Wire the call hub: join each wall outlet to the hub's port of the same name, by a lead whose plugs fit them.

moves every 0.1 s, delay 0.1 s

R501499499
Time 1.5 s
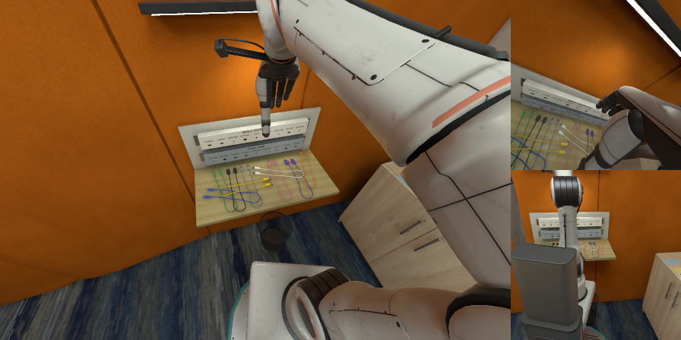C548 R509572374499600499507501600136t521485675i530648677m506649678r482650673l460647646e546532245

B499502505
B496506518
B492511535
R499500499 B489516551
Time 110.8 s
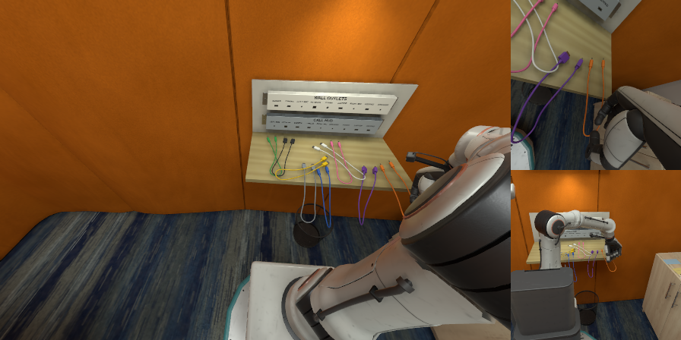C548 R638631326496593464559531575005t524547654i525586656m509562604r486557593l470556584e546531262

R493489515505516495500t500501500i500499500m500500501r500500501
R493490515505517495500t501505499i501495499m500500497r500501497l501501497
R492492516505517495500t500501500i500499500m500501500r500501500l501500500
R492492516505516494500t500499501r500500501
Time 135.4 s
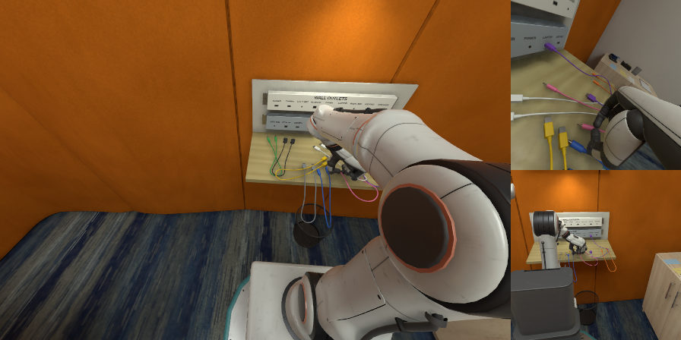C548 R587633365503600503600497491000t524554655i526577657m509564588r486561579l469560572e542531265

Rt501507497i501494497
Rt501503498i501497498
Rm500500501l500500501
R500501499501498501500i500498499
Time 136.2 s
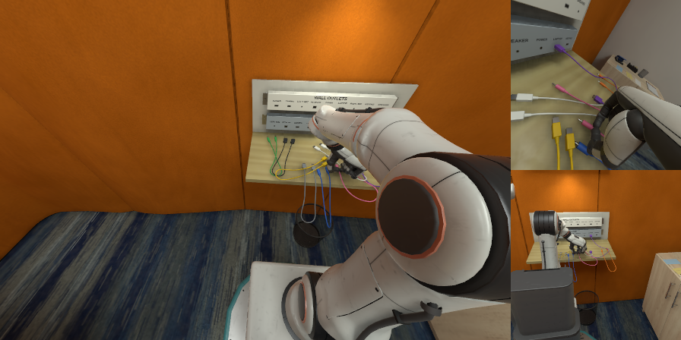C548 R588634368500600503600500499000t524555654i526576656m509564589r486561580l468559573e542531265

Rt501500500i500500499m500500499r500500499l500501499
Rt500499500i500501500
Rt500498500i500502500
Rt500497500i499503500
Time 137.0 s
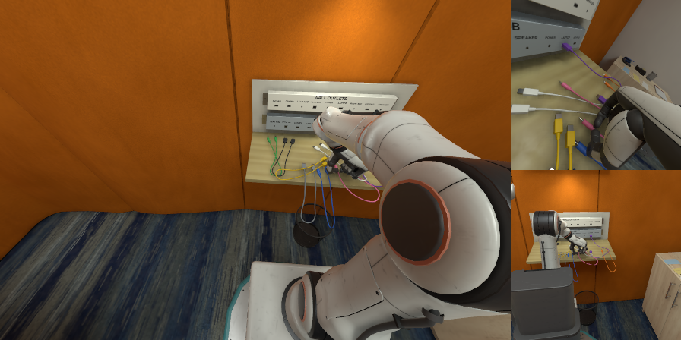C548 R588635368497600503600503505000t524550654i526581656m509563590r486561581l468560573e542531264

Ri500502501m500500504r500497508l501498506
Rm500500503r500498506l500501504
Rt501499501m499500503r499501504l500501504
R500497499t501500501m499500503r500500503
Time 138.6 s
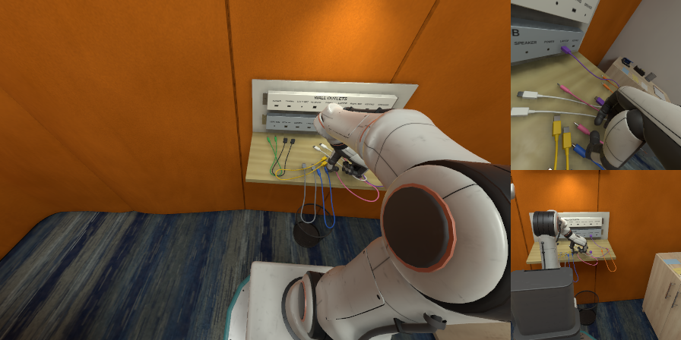C548 R588633368497600503600503505004t524548655i526585657m509562606r486557594l470556584e542531263

R498490506
R496482514501499500500
R495485522501493498500
R494495527500486497500
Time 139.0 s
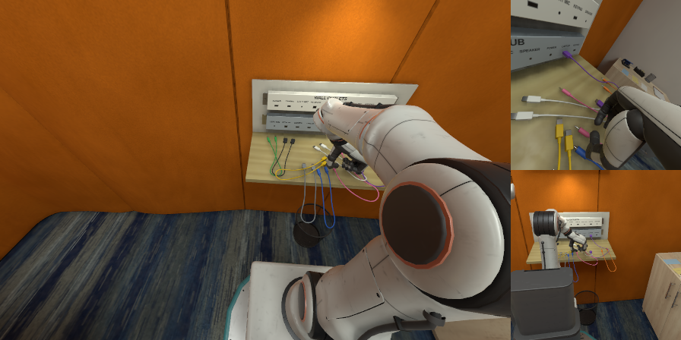C548 R587630370497600504600502505004t524548655i526585657m509562606r486557594l470556584e542531264

R492501531501483497500
R492504531502483497500
R492504532502483497500
R492504532502483497500
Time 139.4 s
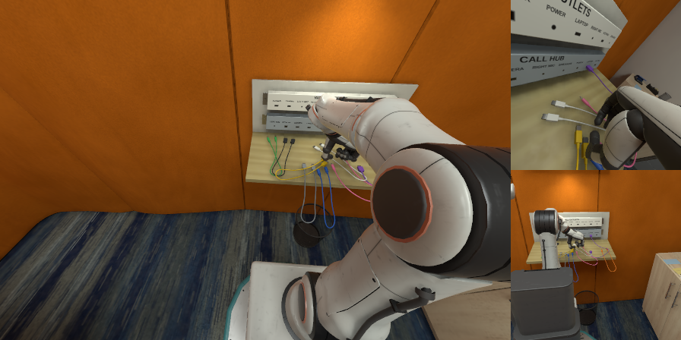C548 R584628384501600504596498528004t524548655i526585657m509562606r486557594l470556584e542532269

R493504528503484497500
R494503522503487497500
R497501513502492498500
hold
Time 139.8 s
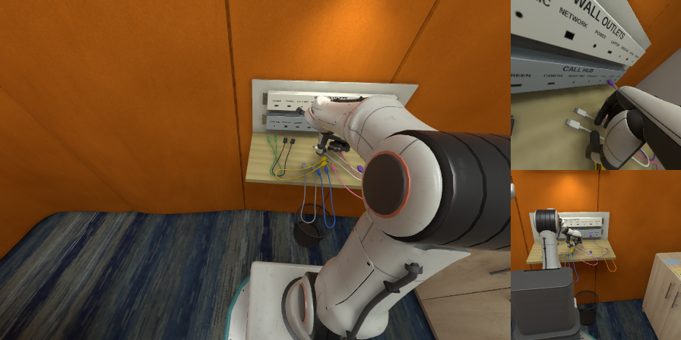C548 R582630397505600506587493549004t524548655i526585657m509562606r486557594l470556584e543532275

hold
hold
hold
R497505503501499501500
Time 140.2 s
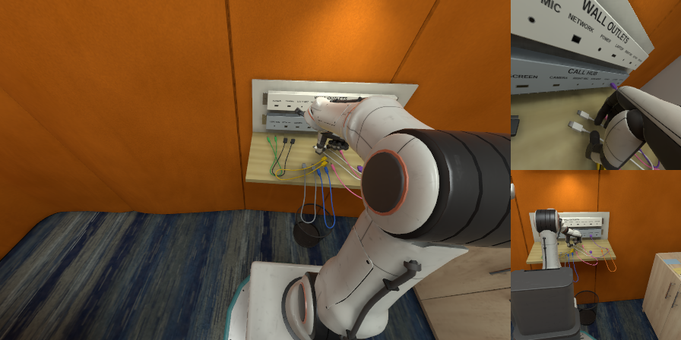C548 R582630398505600507585492552004t524548655i526585657m509562606r486557594l470556584e543532275

R494510507501497501500
R494511506500497500500
R497508503
R499507501
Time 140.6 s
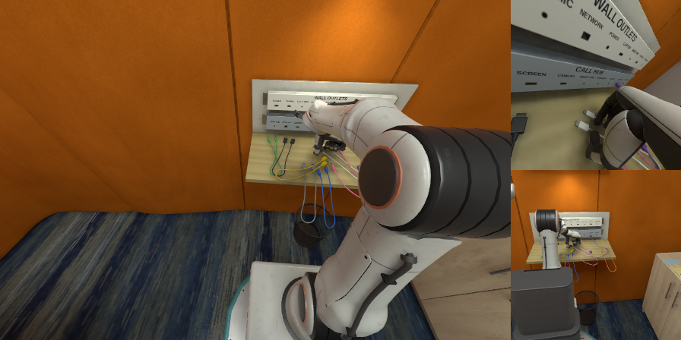C548 R580634400505600508584492554004t524548655i526585657m509562606r486557594l470556584e543533277

R500507500
R500504499
hold
Rt500503501i500495500
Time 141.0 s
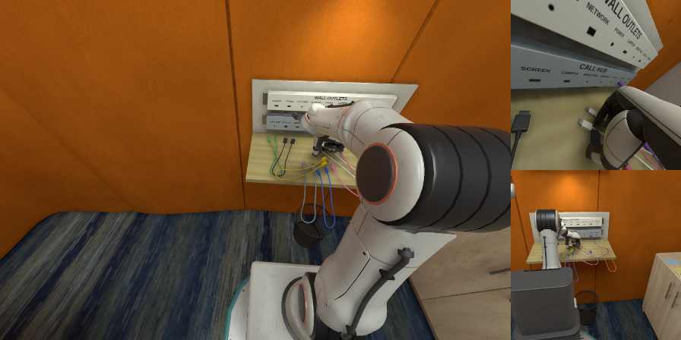C548 R579636401505600508584492554003t524549654i526585657m509562606r486557594l470556584e543533278

hold
R501503499t501503501i501494500
Rt501503501i501495500
Ri500495500
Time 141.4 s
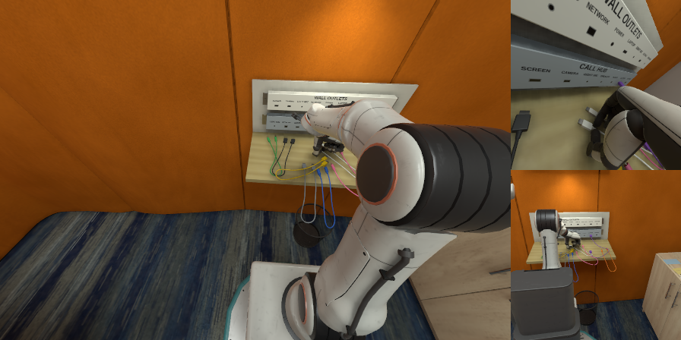C548 R579636401504600508584492554000t524552654i526580657m509562606r486557594l470556584e543533278

Rt500503501i500495500
Rt500503501
Rt500499500i500499500
Rt501503499i501495498m500500498r500500498l500500499
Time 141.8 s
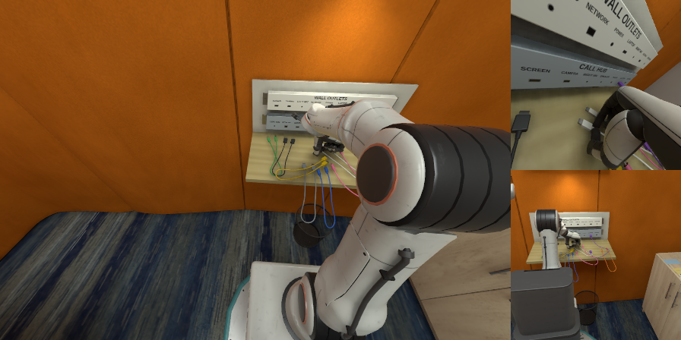C548 R579636401505600508584492554000t524555655i526576657m509562605r486557594l470556584e543533278

Rm500500496r500500496l501500497
Rm500499495r500500496l501500496
Rt500503499m500500496r500501496l501501497
hold
hold
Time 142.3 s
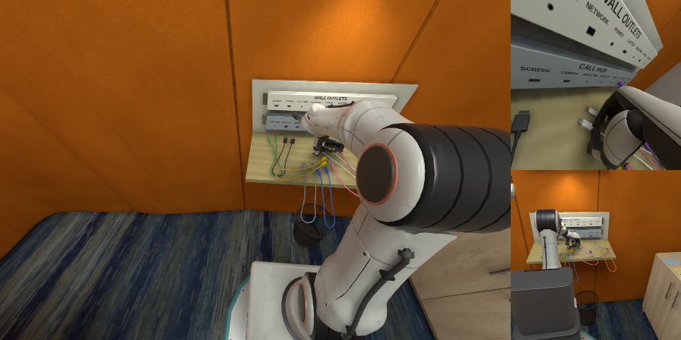C548 R579636401505600508584492554000t525555654i527575657m509562600r486557589l470556580e543533278

R500497498m500500498r499501499l500500499
R501490497500501500500
R503485496501505500500t500504499
R505483496503511501500t501505498i501496498m500500499r500500498l500500499
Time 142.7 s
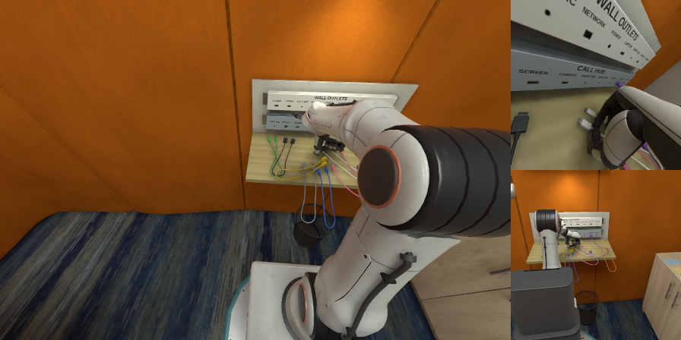C548 R580633400505600508584492553000t524555655i527574657m509562598r486558588l470557579e543533277

R506484497504515501500m500500497r500501497l500501497
R507484497504517501500t501506497i501495497m500501496r500501496
R508485497503518501500t501507497i501494497l501501497
R508485497503518501500m500501498r500501498
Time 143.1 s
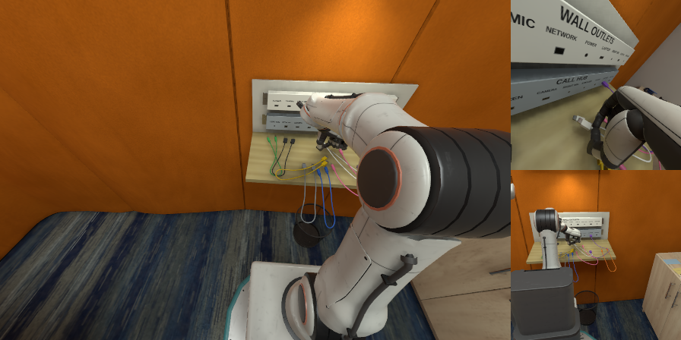C548 R582627399505599513594491532000t525555655i527574657m509563594r486559584l469558576e542533277

R508486497503517501500t501508496i501493496m500500498r500501498
R509486497503517501500t501509496i501492496m500500498l500500499
R509486498504518501500i501491495m500500498r500501498l500501498
R511487498504517501500
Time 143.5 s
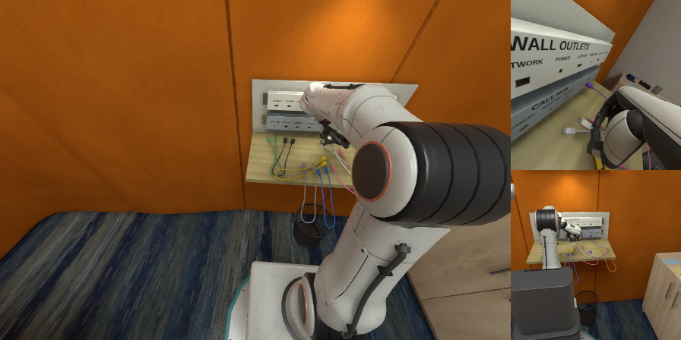C548 R585621398507598516599492509000t524555655i527574657m509563592r486560582l469558575e542533280

R518486498502513501500t501510495m500501498r499501498
R527483498501509501500
R538483498501505500500
R545486497t501507496i501493496m500500499r500501499l500500499
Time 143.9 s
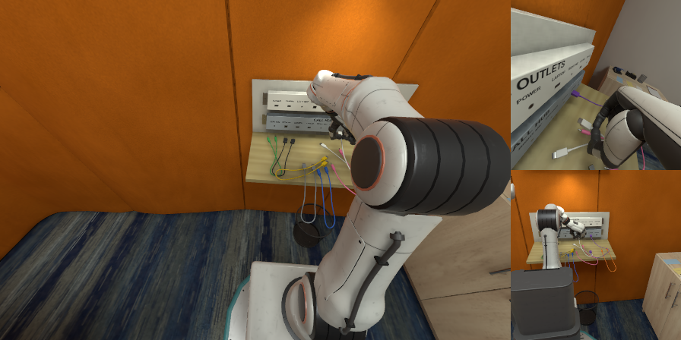C548 R595614398509598519599493487000t524555655i527574657m509564590r485560580l469559573e543534283

R549490497t501505498i501496498
R549494497t501506497i501495497
R549501495t501507497i501494497
R548508495500500499500t501508496i501493496
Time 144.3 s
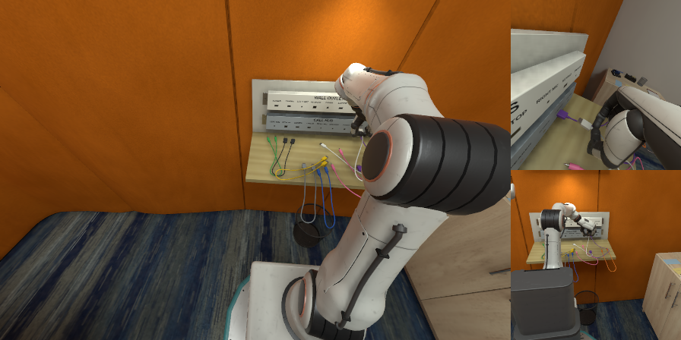C548 R617611397509598519599494487000t524555655i527574657m510564589r486561580l468559572e548535285

R541517499i501492496
R532523504t502509495i502491495
R520526507t502510495
R509522508
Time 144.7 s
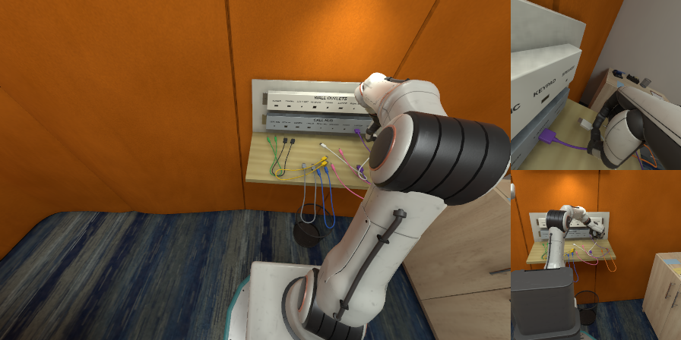C548 R633619397509598518599494487000t524555655i527574657m510564589r486561580l468559572e554538290

R501512505t501510495
R499503501
Rt501509496i501492496
Rt501506497i501495497
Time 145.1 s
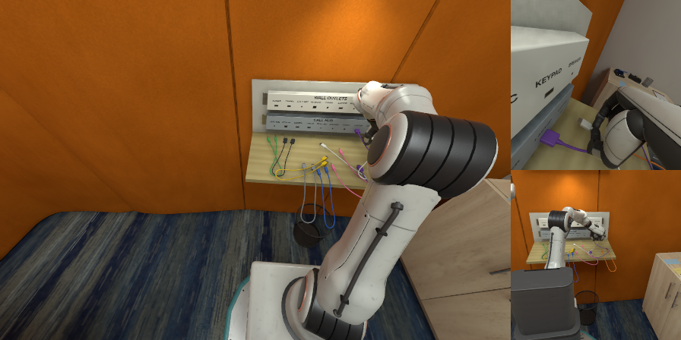C548 R635624399509598519599493486000t524555655i527574657m510564589r486561580l468559572e555539293

Rt501505497
Ri501495497m500500501
Rl501500501
R499498499r500500501
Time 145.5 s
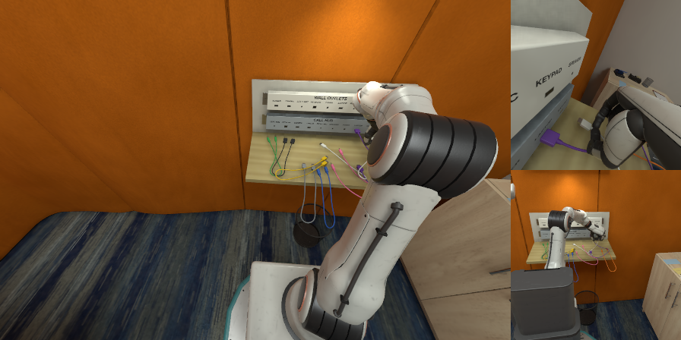C548 R635624399510598519599493487000t524555655i527574657m509564589r486561580l468559572e555539293

hold
hold
hold
R501499508500499500500
R502498516500497501500
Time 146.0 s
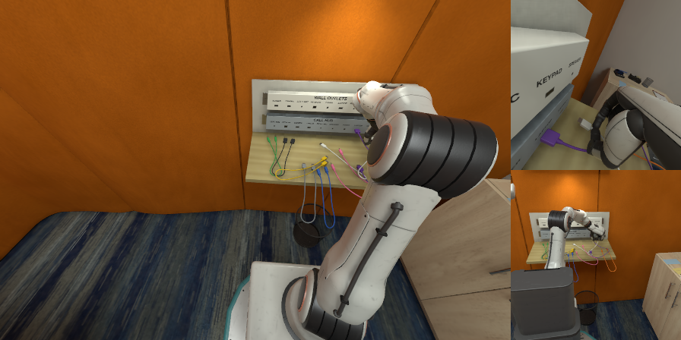C548 R634624399510598519599493487000t524555655i527574657m510564590r486561581l469559573e555539293

R502498518499497501500
R502497515500498500500
R501498511
R501499506
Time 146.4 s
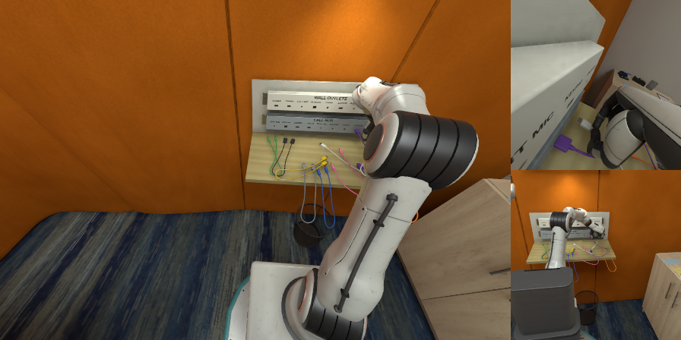C548 R635623406508598518599494490000t524555655i527574657m510564590r486561581l469559573e557542298

R501498505
R500498505
R500499504
R500499503
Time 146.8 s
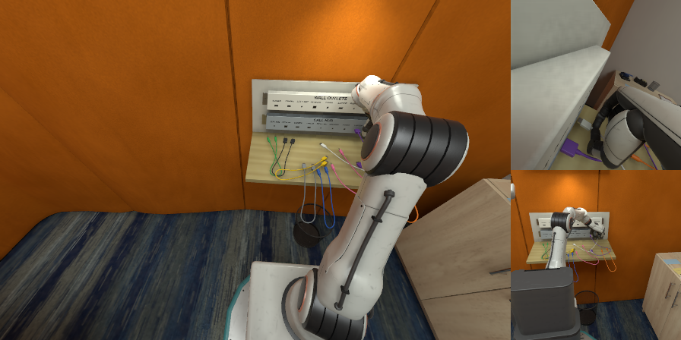C548 R636623409508598518599494490000t524555655i527574657m510564590r486561581l469559573e558544301

R500498501503499500500
R500496500505499500500
R500495499506500500500
R499496500506500499500t501506497i501494497r500500499
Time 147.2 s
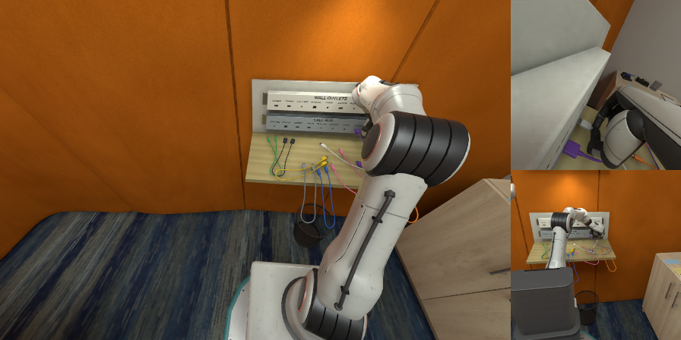C548 R636623410508597521599494491000t524555655i527574657m510564590r486561581l469559573e558543300

R499497501t501507497
R500497503t501508496i501493496l501500499
Rt502509496i502492495m500500499
Rt503510495i502491494
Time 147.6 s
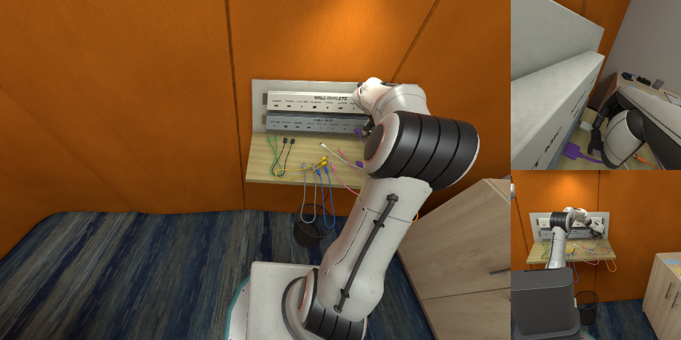C548 R636622411509596527599493490000t523555655i526574657m510564590r486561580l469559573e557542298

Rt503511495i502490494
hold
hold
hold
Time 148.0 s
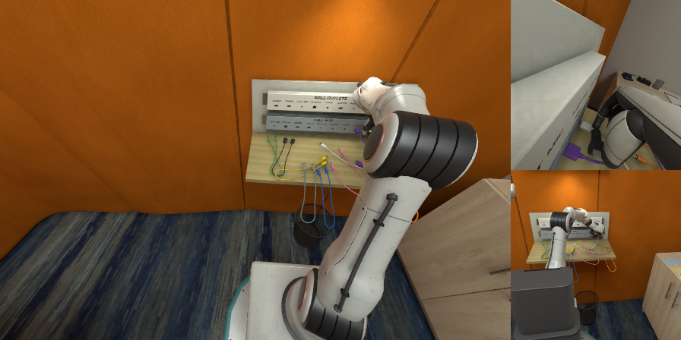C548 R636622411509596527599493490000t522555655i527574657m510564589r486561580l469559572e557542298

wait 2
R499499502
R499499504t504515492i503486491m500500501l500500501
R499498505t505519489i504482488
R499498506t505520489
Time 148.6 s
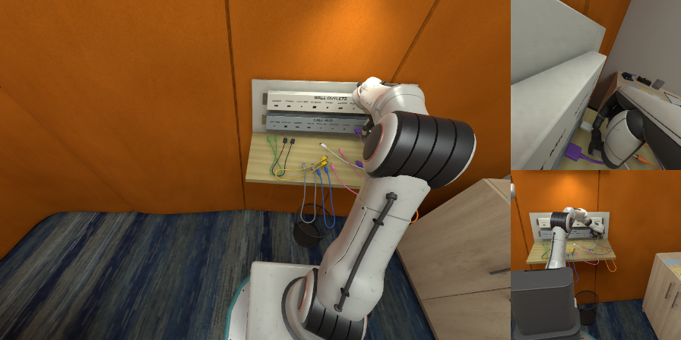C548 R636622412509596527599494490000t522555655i526574657m510564589r486561580l469559573e557542299

R499498507l501500500
R500499507m500500499
R500499507
R500499509
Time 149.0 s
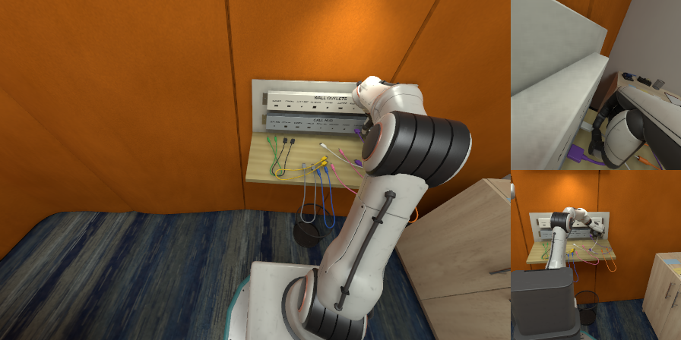C548 R636621413509596527599494490000t522555655i526574657m510564589r486561580l469559573e558543300

R500500510
R500500511
hold
R500500511
R500500511500499500500
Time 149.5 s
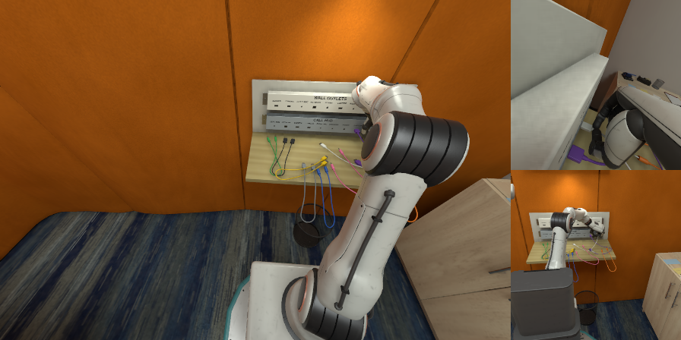C548 R637621414509596527599494490000t521555655i526574657m510564589r486561580l469559573e558543301

hold
R500500510
R500500504t505513492i503488491m500500503r500499502l501499502
R500499499t504502497i500501497m499498510r500495505l501497507
R499499498t503494499i499509499m499499511r500497511
R499499499t502493500i498510500m499500509r500498510l501498509
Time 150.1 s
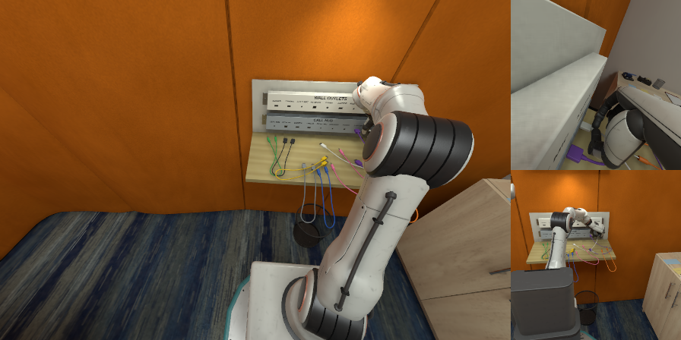C548 R636621413509596528599494490000t523555655i528575657m509563593r486559583l469557576e558543299

R500499497i498509501m500500508
R500498496i499503501m500499505r500500503l500500503
R499495496i499500500l500500501
R499490495
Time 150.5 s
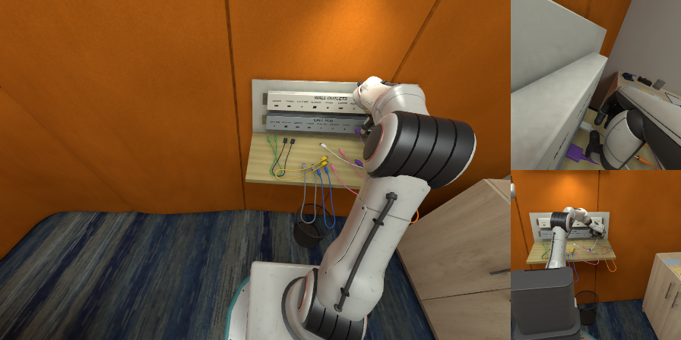C548 R636621412509596527599494490004t525548655i525586657m509562605r486557593l470555584e557542299

R499487492t500501500
R499486489
R494489484498499500500
R489491479496497501500
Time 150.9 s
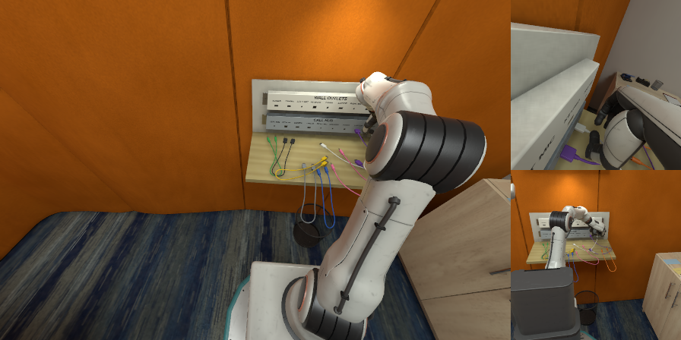C548 R636617410509596527599494490004t525548655i525585657m509562605r486557593l470555584e556541295

R482493473494495501500
R476495470493495501500
R467500476493494501500
R462506484492494501500
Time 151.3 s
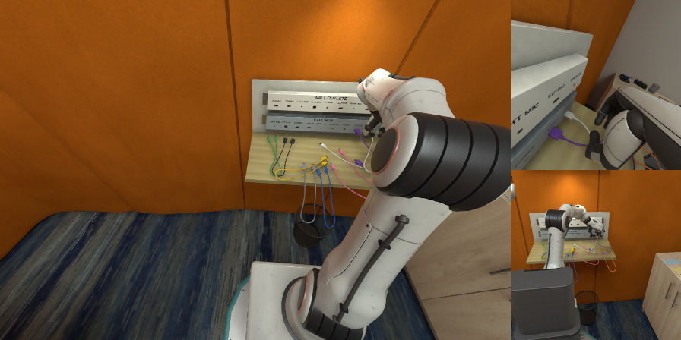C548 R628614398506598520600494497003t525549655i525585657m509562605r486557593l470555584e552536286

R460512489492494501500
R461517492492494502500
R468524494493495502500i501499500
R476528496495496501500
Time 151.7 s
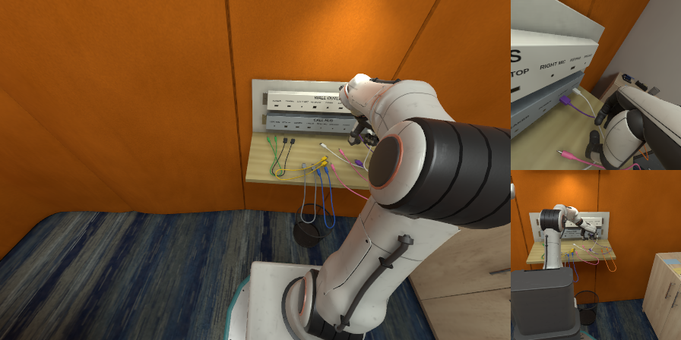C548 R612619392504599510600495507003t525549655i525585657m509562605r486557593l470555584e547534281

R483526498496497501500
R489519498497498501500i499500500
R494510498
hold
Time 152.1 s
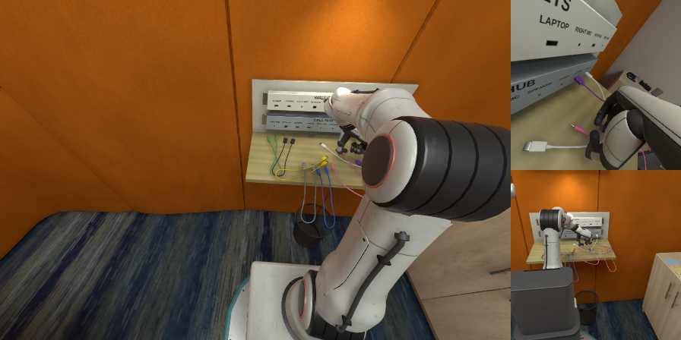C548 R603629391503600504599496512003t525549655i526585657m509562605r486557593l470555584e546534283

hold
hold
hold
hold
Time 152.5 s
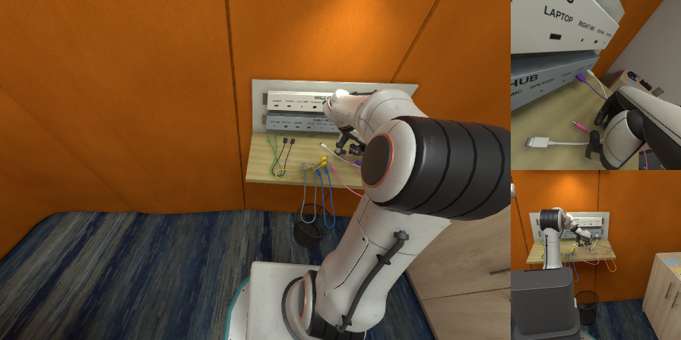C548 R603630391503600504599497512003t525549655i525585657m509562605r486557593l470555584e546534283

R500505503500498500500
R499511507500497500500
R499512506
R499508502
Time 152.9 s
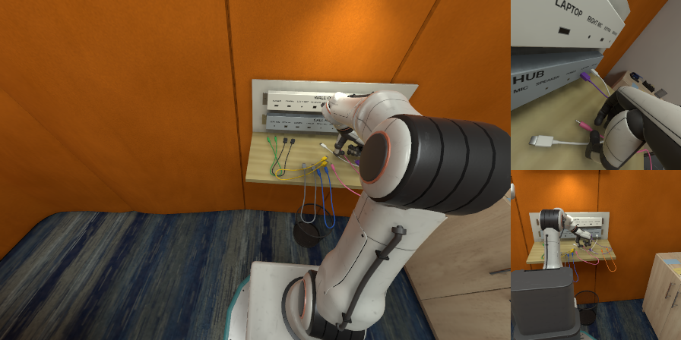C548 R603633393502600503599497514003t525549655i525585657m509562605r486557593l470555584e547535284

R499507500
R500507500
R500504499
hold
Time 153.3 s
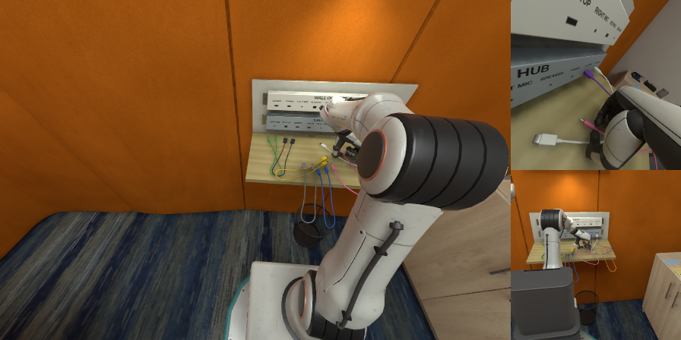C548 R602636393502600504599497514003t524549654i525585656m509562605r486557593l470555584e547536286

hold
Rt500502500i500497500
Rt500504500i500495500
hold
Rt500504500i500495500
Ri500496500
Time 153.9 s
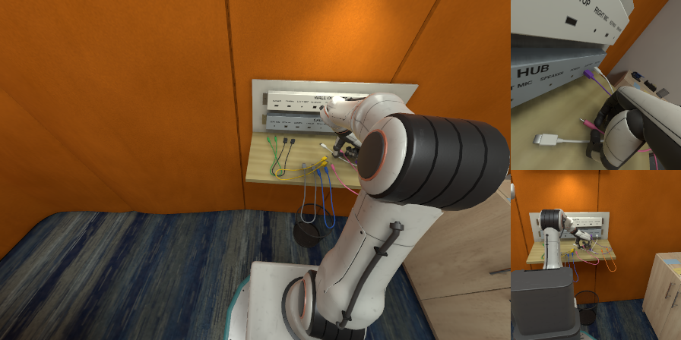C548 R602636393502600504599497514000t524551654i526582656m509561605r486557593l470555584e547536286

Rt500503500i500496500
Rt500503500i500496500
Rt500504500i500500501
Rt500502499i500498499m500501500l501500499
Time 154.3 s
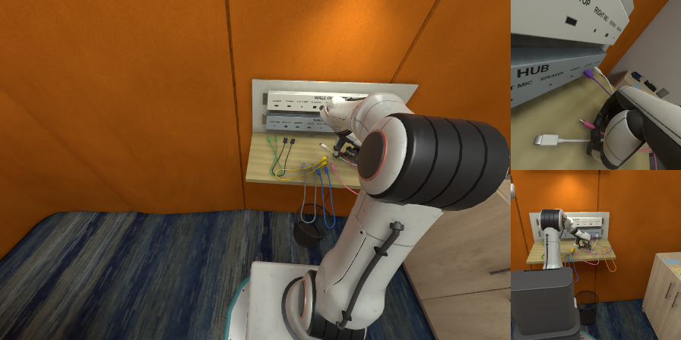C548 R602636393502600504599497514000t524553654i526578656m509561605r486557593l470555584e547536286

Rt501506497i501494497m500500496r500501496l501501497
Rt501508496i501491496m500500495r500500496l501501496
Rm500500495r500500496l501501496
Rt501506497i501494497m500500495r500500496l501501496
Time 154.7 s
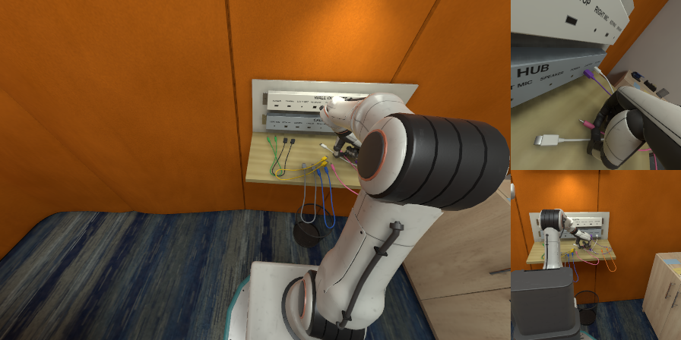C548 R602636393502600504599497514000t524555654i526576656m509562601r486557590l470556582e547536286

Rt501507497i501494497m500500496r500500496
Rt501508497i501493497m500500496r500501496l500501497
Rm500500496r500501496l500501497
Rm500500496r499501496l500501497
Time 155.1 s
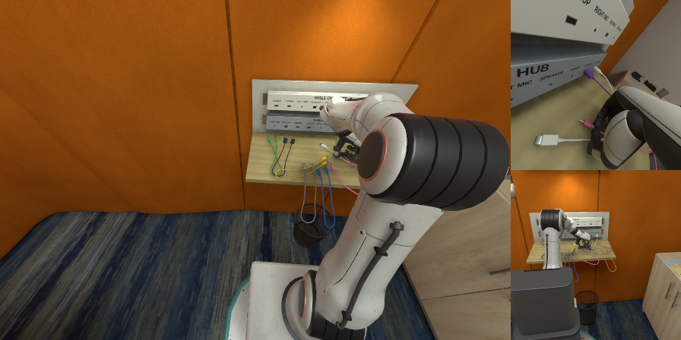C548 R602636393502600504599497514000t524555654i526576656m509562596r486557585l470557577e547536286

R500501499m500501496r499501497l500501497
R500495497
R500489495i501492496m500502498r500502498l500501498
R499483490501504500500i501493497m500501498
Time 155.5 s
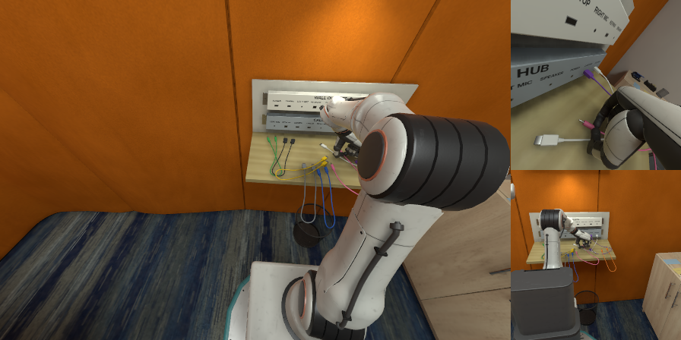C548 R602636393502600504599497514000t524555654i526576656m509563591r486558581l469559573e547535285

R497481484503509501500t501505498i501496498r500502498
R495484474503511501500
R493489465501510500500i501495498
R492495460500507500500t501507497i501494497
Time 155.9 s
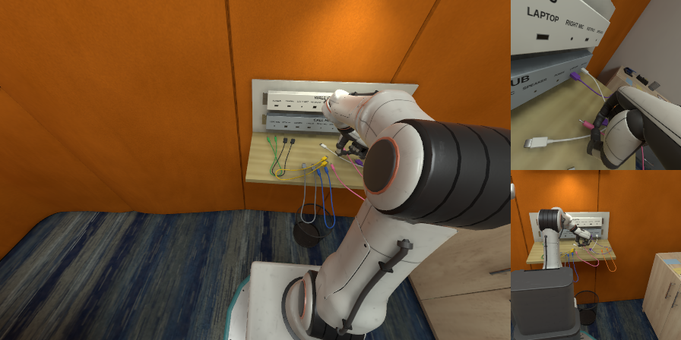C548 R601629386502600507600498503000t524555655i527576656m509564589r486560579l469560572e545533278

R492500456500505500500
R493502455499503500500t501509496i501493496
R493503456499503500500i501492496
R494504464498503501500
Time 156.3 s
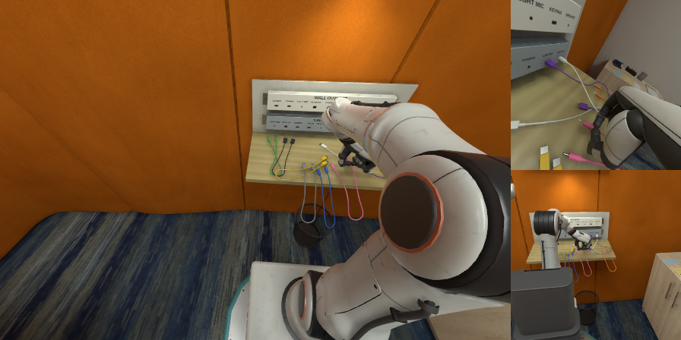C548 R598628368503600508600497495000t524555655i526576656m509564589r486561579l469560572e542531263

R495506477498503502500
R498507500497502502500t501509496
R502508519497501502500t501508496i501493496r499501500
R503508525497500502500t501507497i501494497
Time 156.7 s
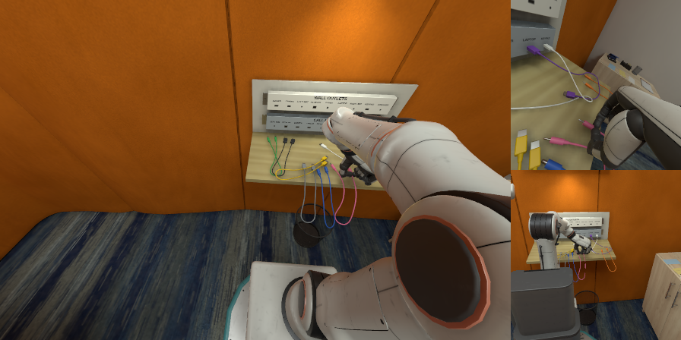C548 R596630359502600507600499491000t524555655i526576656m509564589r486561579l469560572e541531257

R503508519498500502500t501508496i501493496
R501508510t501509496i501492496
R500509503
R500506500t501508496i501493496
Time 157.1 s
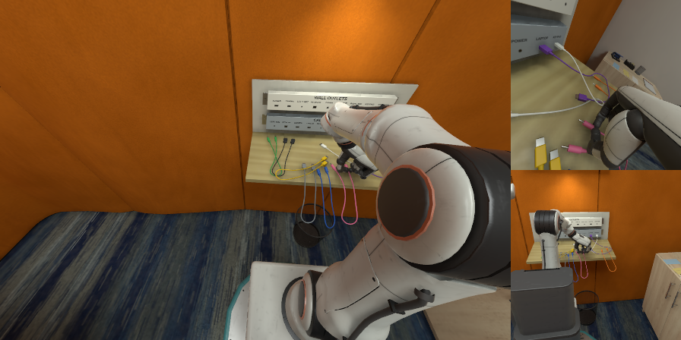C548 R596634367499600503600501491000t524555655i526576656m509564589r485561579l469560572e543531268

Rt501505498i501495498
R500499499t501504498i501496498
Rm500500501
Rl500500501
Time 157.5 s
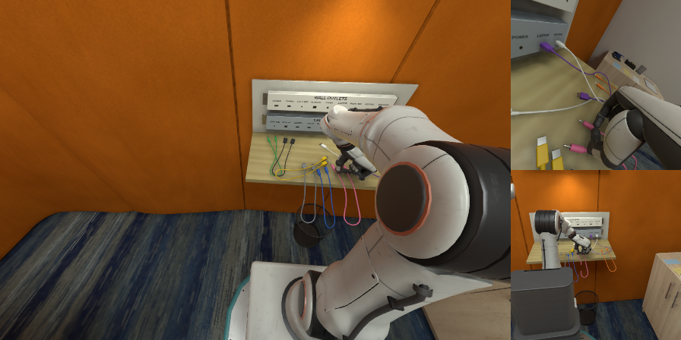C548 R596636367499600504600501491000t524555655i526576657m509564589r485561579l469560572e543531268

Rt500503498i500498498m500500503r500499502l501499502
Rt500499499i499503499m500499508r500500505l500500504
Rt500495500i499508500m500497510r500499508l501497509
Rt500494500i499508500m500499507r500497510l501498505
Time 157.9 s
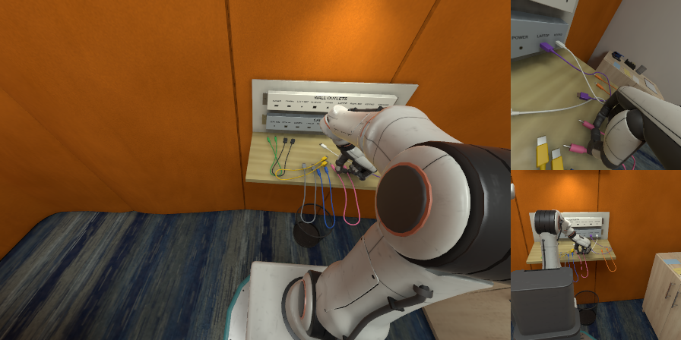C548 R596635367499600504600501491000t524555655i526577656m509563593r485560582l469559574e543531268

Rr500497508l500499503
Rm499500503l500500502
Rm499500503r500500502
Rm500500503l501500502
